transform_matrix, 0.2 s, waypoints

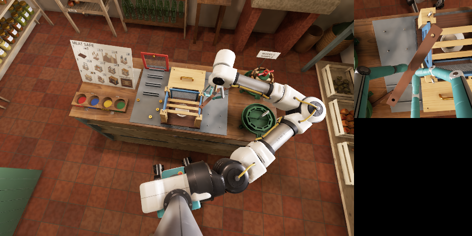R 455 -305 242, -1 0 -100, 83 55 -1, 13, tips 0 -18 198, 4 9 195, -4 9 195. Base. Camera 54 -22 1070, 35 -7 -93, -21 -98 0
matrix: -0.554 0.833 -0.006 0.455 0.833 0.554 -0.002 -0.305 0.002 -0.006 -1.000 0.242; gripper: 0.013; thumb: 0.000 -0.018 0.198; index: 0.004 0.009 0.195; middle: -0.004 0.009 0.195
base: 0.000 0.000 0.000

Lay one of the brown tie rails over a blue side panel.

matrix: -0.825 0.564 -0.004 0.449 0.564 0.825 0.005 -0.266 0.007 0.002 -1.000 0.244; gripper: 0.000; thumb: 0.000 0.004 0.190; index: -0.011 -0.006 0.187; middle: 0.011 -0.006 0.187
